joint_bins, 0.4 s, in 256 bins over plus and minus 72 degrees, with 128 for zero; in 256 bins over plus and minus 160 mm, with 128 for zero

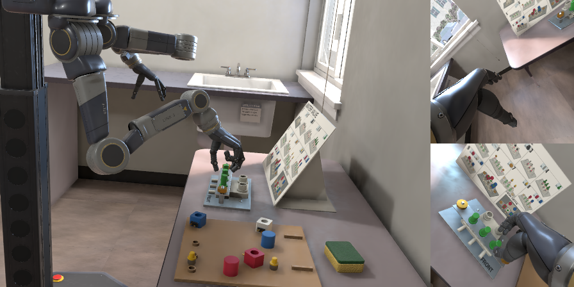R joints 33 25 -60 99 8 -77 23, 505 -98 102, 0 -1 -100, 99 16 0, 37, tips 15 20 124, 23 73 125, 6 73 126, -10 40 66, -22 39 59. L joints 16 83 99 123 -54 -114 -136, 244 438 205, 0 0 -100, -100 0 0, 96, tips 15 12 123, 21 -106 124, 4 -106 125, -13 -107 122, -28 -104 102. Torso joints 577. Base. Camera 305 -1387 556, 12 95 -28, 99 -10 8

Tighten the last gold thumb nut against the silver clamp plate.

110 144 127 112 149 139 118 100 128 128 128 128 128 128 128 128 128 128 128 128 128 128 128 128 128 128 128 128 128 128 255 128 128 128 128 128 128 128 128 128 128 128 128 128 128 128 127 128 128 128
